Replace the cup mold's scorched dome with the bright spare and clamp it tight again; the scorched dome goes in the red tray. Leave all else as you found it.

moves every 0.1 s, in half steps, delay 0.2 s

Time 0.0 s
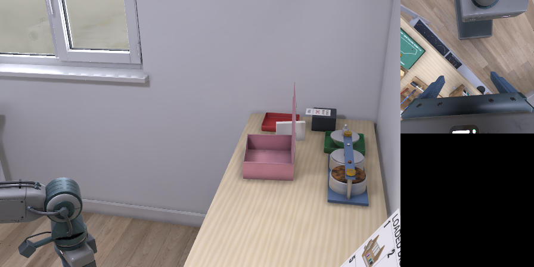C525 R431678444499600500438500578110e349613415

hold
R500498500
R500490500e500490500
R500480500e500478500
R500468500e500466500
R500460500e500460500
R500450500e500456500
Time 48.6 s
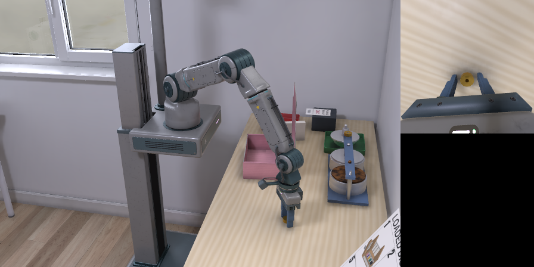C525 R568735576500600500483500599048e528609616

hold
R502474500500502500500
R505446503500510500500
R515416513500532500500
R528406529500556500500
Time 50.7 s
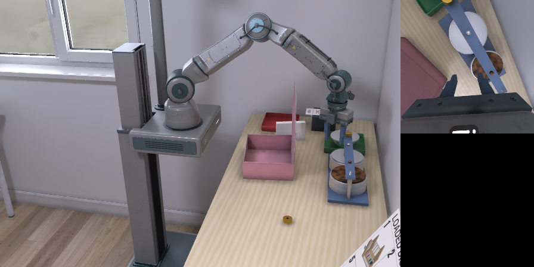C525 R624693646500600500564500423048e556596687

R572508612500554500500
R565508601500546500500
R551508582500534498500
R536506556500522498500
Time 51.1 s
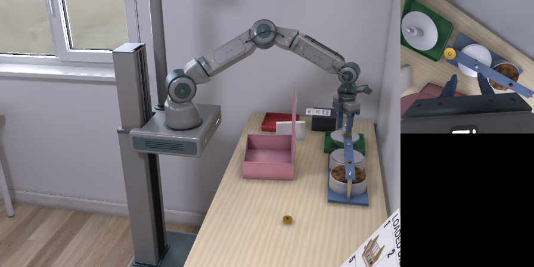C525 R638694669499600500527500404048e562607699

R518502529502512498500
hold
hold
hold
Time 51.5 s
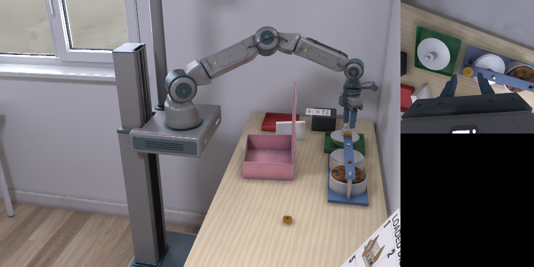C525 R645695679500600500512500401048e563612701

hold
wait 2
R500500500
hold
hold
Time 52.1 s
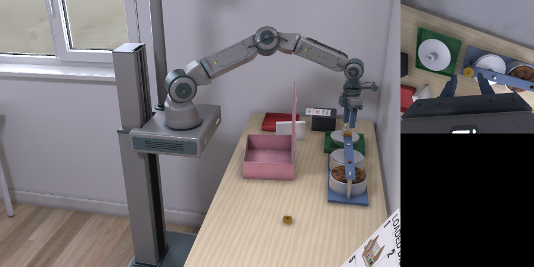C525 R645695679500600500513500401048e563612701

R499508496500524500492
R497516495500546500500
R497532495500546500500
R499540496500532500500
R500546498500516500500
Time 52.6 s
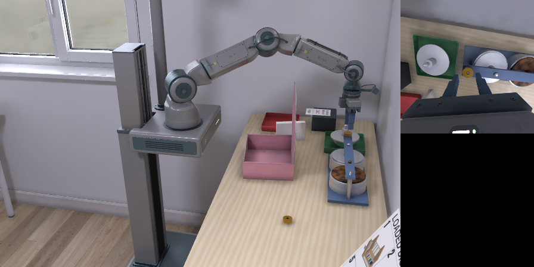C525 R644698678500600500490500400040e564613702

R500542498
R498526500500502500500
hold
hold
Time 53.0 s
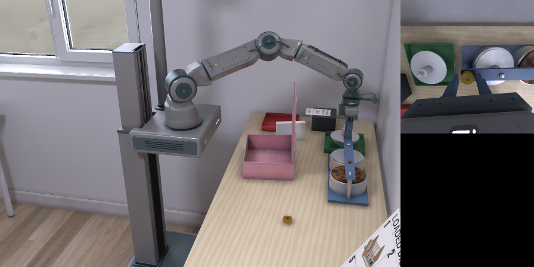C525 R644706678500600500483500402040e565618702

hold
R500500500
R500500500500498500478
R500500500500486500500
R500500500500468500500
R502500500500432500500
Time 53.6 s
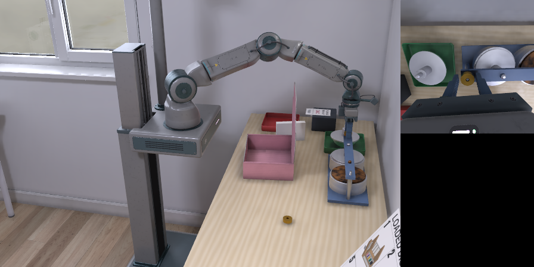C525 R644706678500600500483500401031e565618702

R502500500500400502500
R502500500500380502500
R502500500500376502500
R502500500500374500500
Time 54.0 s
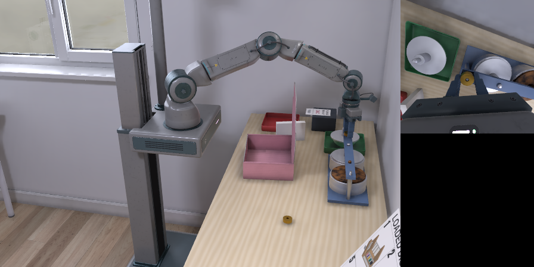C525 R644706678500600500534500406031e565616699

R502500500500376500500
R502500500500376500500e498490480
R500500500500376502500
R500500500500374502500
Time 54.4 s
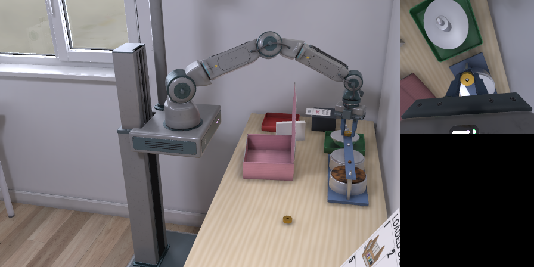C525 R644706678500600500593500464031e565613694

R500500500500376502500
R500500500500376502500
R500500500498376502500
R500500500498376502500
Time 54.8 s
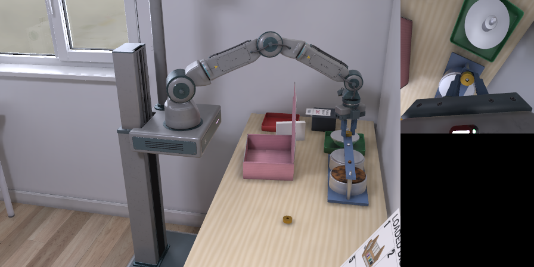C525 R644706678500600500588500548031e564612689

R500500498498376502500
R500500498498376502500
R500500498498376502500
R500500498498376502500
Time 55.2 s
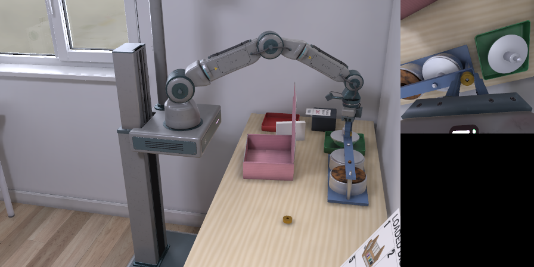C525 R644706678500600500521500598031e564611683

R500500498498376502500
R500502498498376502500
R500502500498376500500
R500502500500376500500
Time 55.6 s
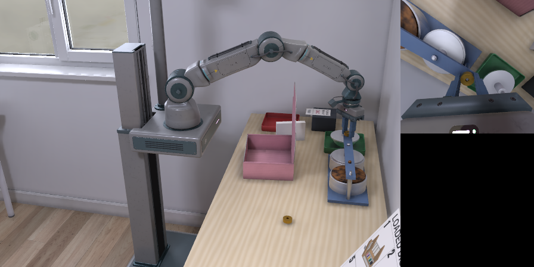C525 R644706678500600500440500580031e564611677

R500502500500376502500
R500502498500376502500
R500502498500376502500
R500502498500376502500
